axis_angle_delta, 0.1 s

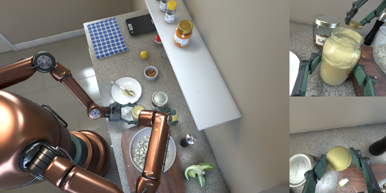R 501 -596 132, 48 -33 -82, -56 -83 0, 71. L 442 -415 59, 48 -77 -41, -85 -53 0, 86. Camera 177 -589 1156, 32 17 -93, 47 -88 1

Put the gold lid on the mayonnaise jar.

right position: -1.8 4.8 3.6; rotation: 0.05 0.02 1.00 10.5; gripper: 6.1
left position: 0.0 0.0 -0.1; rotation: -0.84 -0.33 -0.42 0.1; gripper: 7.7
